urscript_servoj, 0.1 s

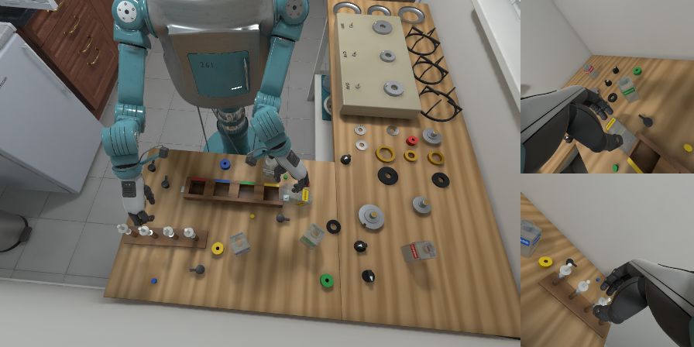R joints 54 13 -18 93 12 -100 23, 606 -214 191, 0 0 -100, 99 -10 0, 30, tips 15 24 124, 24 69 125, 6 69 125. L joints 46 -17 -5 97 -44 -114 49, 550 189 176, 6 -13 -99, -48 -87 8, 41, tips 15 -19 125, 24 -75 126, 6 -75 125. Torso joints 318. Base. Camera 848 79 893, -43 4 -90, 8 100 1
servoj([0.9350, 0.2318, -0.3210, 1.6311, 0.2150, -1.7434, 0.4002]) # right
rq_move(176) # right
set_thumb([0.015, 0.024, 0.124]) # right
set_index([0.024, 0.069, 0.125]) # right
set_middle([0.006, 0.069, 0.125]) # right
servoj([0.7998, -0.2969, -0.0828, 1.6923, -0.7657, -1.9875, 0.8624]) # left
rq_move(146) # left
set_thumb([0.015, -0.019, 0.125]) # left
set_index([0.024, -0.075, 0.126]) # left
set_middle([0.006, -0.075, 0.125]) # left
set_torso([0.318])
set_base([0.000, 0.000, 0.0000])

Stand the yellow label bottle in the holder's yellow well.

servoj([0.9343, 0.2318, -0.3216, 1.6307, 0.2142, -1.7425, 0.4005]) # right
rq_move(175) # right
servoj([0.7089, -0.1553, -0.0233, 1.8628, -0.3809, -1.9361, 0.8123]) # left
rq_move(68) # left
set_thumb([0.015, -0.003, 0.125]) # left
set_index([0.024, -0.090, 0.126]) # left
set_middle([0.006, -0.090, 0.125]) # left
set_base([0.000, 0.000, -0.0002])
